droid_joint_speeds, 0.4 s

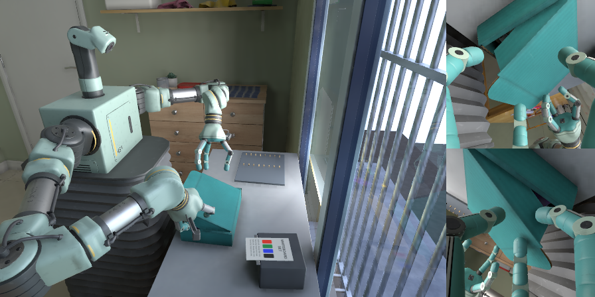R joints 65 69 -65 129 -100 72 34, 388 -187 100, 11 61 -78, -99 3 -11, 40, tips 0 -28 146, 24 14 147, -24 14 146. L joints 87 39 -79 127 -110 83 63, 390 36 132, 1 -49 -87, 100 -1 2, 94, tips 0 54 147, 46 -27 147, -49 -29 147. Torso joints 263. Base. Camera 573 -820 626, -14 89 -44, 99 15 -2

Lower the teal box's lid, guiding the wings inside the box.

[0.00, 0.00, 0.00, 0.00, 0.00, 0.00, 0.00, 0.72, 0.000, 0.000, 0.000, 0.000, 0.000, 0.000, 0.002, 0.002, 0.002, 0.29, -0.69, -0.22, -0.54, 0.21, 0.50, -0.04, 0.34, 0.000, 0.000, 0.000, 0.000, 0.000, 0.000, 0.003, 0.002, -0.001, 0.000, 0.000, 0.000, 0.000]
